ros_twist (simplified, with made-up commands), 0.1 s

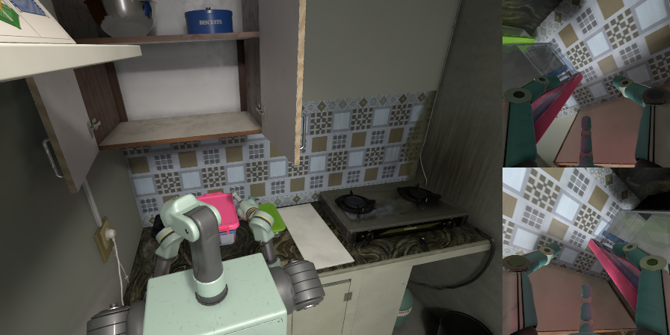R 603 -184 1227, 98 14 -16, -14 99 1, 89, tips 0 -53 147, 46 26 147, -46 27 146. L 620 46 1227, 95 -27 -16, 27 96 -1, 89, tips 0 53 147, 45 -26 146, -46 -26 147. Base. Camera -371 1 1864, 87 -22 -43, -27 -96 -4

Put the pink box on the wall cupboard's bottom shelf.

right_twist: {linear: {x: 0.000, y: 0.000, z: 0.000}, angular: {x: 0.00, y: 0.00, z: 0.00}}
right_gripper: {position: 0.094}
right_thumb: {thumb_x: 0.000, thumb_y: 0.000, thumb_z: 0.000}
right_index: {index_x: 0.000, index_y: 0.000, index_z: 0.000}
right_middle: {middle_x: 0.000, middle_y: 0.000, middle_z: 0.000}
left_twist: {linear: {x: -0.003, y: -0.001, z: 0.002}, angular: {x: 0.00, y: 0.00, z: 0.00}}
left_gripper: {position: 0.093}
left_thumb: {thumb_x: 0.000, thumb_y: 0.000, thumb_z: 0.000}
left_index: {index_x: 0.000, index_y: 0.000, index_z: 0.000}
left_middle: {middle_x: 0.000, middle_y: 0.000, middle_z: 0.000}
cmd_vel: {linear: {x: 0.000, y: 0.000}, angular: {z: 0.00}}
